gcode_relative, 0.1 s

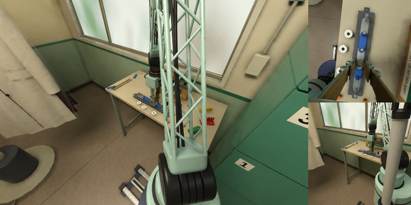R 443 -401 49, 0 0 -100, 0 -100 0, 37. Base. Camera 31 144 665, 45 -58 -68, -79 -61 0

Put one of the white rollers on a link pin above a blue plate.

G91 G1 X0.0 Y0.0 Z0.0 A0.0 B0.0 C0.0 S44.7
